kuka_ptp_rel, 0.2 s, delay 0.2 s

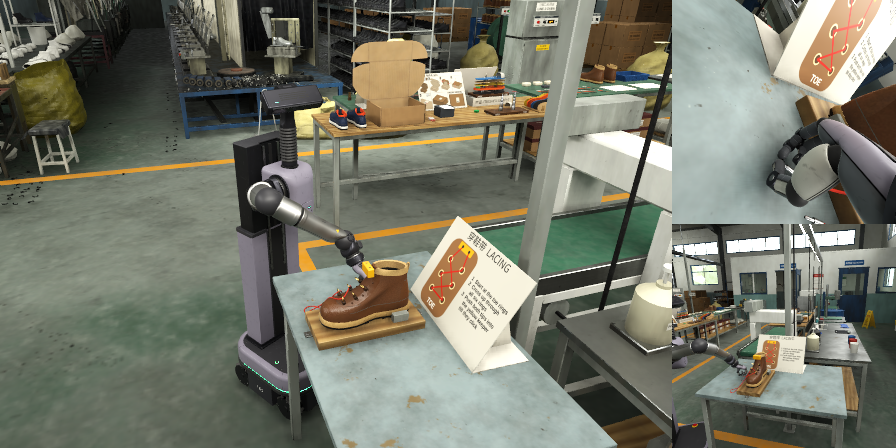R joints 118 36 42 110 -125 -42 88, 530 -90 -1, 0 0 -100, 100 10 0, 0, tips 15 30 91, 16 47 92, 6 37 57, -8 35 51. Torso joints 677. Base. Camera 1423 -1220 968, -61 66 -44, 74 68 -1

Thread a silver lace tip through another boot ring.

GRIP(6.2)
SET_middle({middle_x 0.0, middle_y -0.2, middle_z 0.9})
SET_ring({ring_x 0.0, ring_y 0.2, ring_z 1.2})
